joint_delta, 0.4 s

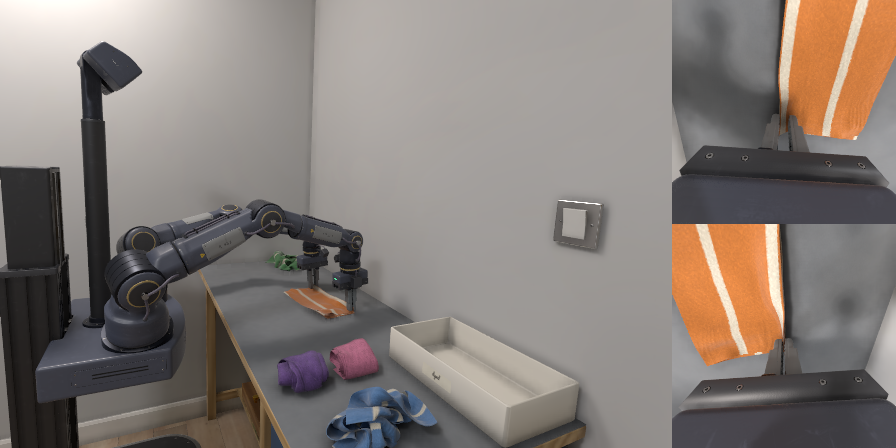R joints -15 72 -17 38 -5 70 -84, 686 -101 782, 8 1 -100, 99 9 8, 3. L joints 15 73 57 53 -76 82 -54, 660 157 782, 8 0 -100, -99 -9 -8, 12. Torso joints 409. Base. Camera 87 -1167 1231, 44 89 -14, 90 -44 4

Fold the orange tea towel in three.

R502506501485500505499540 L494504499483502504491535 B500500500
